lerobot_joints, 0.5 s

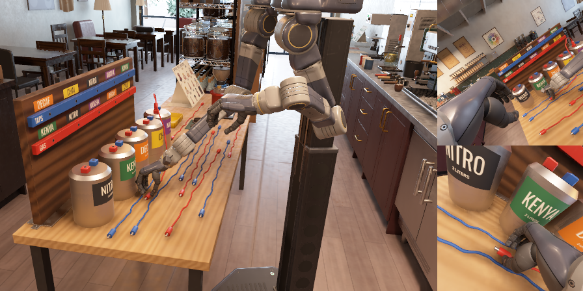R joints -26 20 -11 38 -48 -36 93, 518 -23 24, 13 12 -98, 94 -32 9, 22, tips 15 28 124, 21 64 125, 4 65 125, -13 64 121, -27 66 110. L joints -4 -27 65 129 90 -91 -58, 286 269 394, 37 -30 -88, -78 41 -47, 26, tips 15 -26 125, 21 -67 125, 4 -68 125, -12 -68 121, -28 -70 109. Torso joints 826. Base. Camera 434 1249 734, -13 -92 -37, -99 13 4
{"right_j1.pos": -26.4, "right_j2.pos": 20.2, "right_j3.pos": -10.6, "right_j4.pos": 38.3, "right_j5.pos": -47.6, "right_j6.pos": -35.8, "right_j7.pos": 93.0, "right_grip.pos": 22, "right_thumb_x.pos": 14.9, "right_thumb_y.pos": 27.9, "right_thumb_z.pos": 124.2, "right_index_x.pos": 21.3, "right_index_y.pos": 63.7, "right_index_z.pos": 125.1, "right_middle_x.pos": 4.1, "right_middle_y.pos": 65.2, "right_middle_z.pos": 125.0, "right_ring_x.pos": -12.7, "right_ring_y.pos": 63.6, "right_ring_z.pos": 121.2, "right_little_x.pos": -27.4, "right_little_y.pos": 66.5, "right_little_z.pos": 109.6, "left_j1.pos": -4.4, "left_j2.pos": -27.0, "left_j3.pos": 65.3, "left_j4.pos": 128.7, "left_j5.pos": 90.2, "left_j6.pos": -90.6, "left_j7.pos": -58.4, "left_grip.pos": 27, "left_thumb_x.pos": 15.3, "left_thumb_y.pos": -26.3, "left_thumb_z.pos": 124.7, "left_index_x.pos": 20.9, "left_index_y.pos": -67.4, "left_index_z.pos": 125.2, "left_middle_x.pos": 3.6, "left_middle_y.pos": -67.9, "left_middle_z.pos": 125.4, "left_ring_x.pos": -12.3, "left_ring_y.pos": -68.2, "left_ring_z.pos": 121.5, "left_little_x.pos": -27.5, "left_little_y.pos": -69.6, "left_little_z.pos": 109.1, "t1.pos": 825.7, "forward.pos": 0.0, "left.pos": 0.0, "turn_left.pos": 0.0}

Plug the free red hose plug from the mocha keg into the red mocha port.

{"right_j1.pos": -26.1, "right_j2.pos": 23.3, "right_j3.pos": -11.0, "right_j4.pos": 31.3, "right_j5.pos": -50.8, "right_j6.pos": -32.9, "right_j7.pos": 97.6, "right_grip.pos": 0, "right_thumb_x.pos": 16.3, "right_thumb_y.pos": 42.2, "right_thumb_z.pos": 120.8, "right_index_x.pos": 20.9, "right_index_y.pos": 56.9, "right_index_z.pos": 123.4, "right_middle_x.pos": 4.1, "right_middle_y.pos": 64.5, "right_middle_z.pos": 124.1, "right_ring_x.pos": -12.7, "right_ring_y.pos": 60.0, "right_ring_z.pos": 121.2, "right_little_x.pos": -27.4, "right_little_y.pos": 62.9, "right_little_z.pos": 109.7, "left_j1.pos": -4.8, "left_j2.pos": -26.7, "left_j3.pos": 65.3, "left_j4.pos": 128.6, "left_j5.pos": 89.8, "left_j6.pos": -90.5, "left_j7.pos": -58.2, "left_grip.pos": 28, "left_thumb_x.pos": 14.9, "left_thumb_y.pos": -25.4, "left_thumb_z.pos": 124.9, "left_index_x.pos": 20.9, "left_index_y.pos": -67.8, "left_index_z.pos": 125.2, "left_middle_x.pos": 4.0, "left_middle_y.pos": -68.0, "left_middle_z.pos": 124.5, "left_ring_x.pos": -12.5, "left_ring_y.pos": -68.5, "left_ring_z.pos": 121.1, "left_little_x.pos": -27.1, "left_little_y.pos": -70.3, "left_little_z.pos": 108.7, "t1.pos": 825.7, "forward.pos": -0.4, "left.pos": 0.0, "turn_left.pos": 0.0}
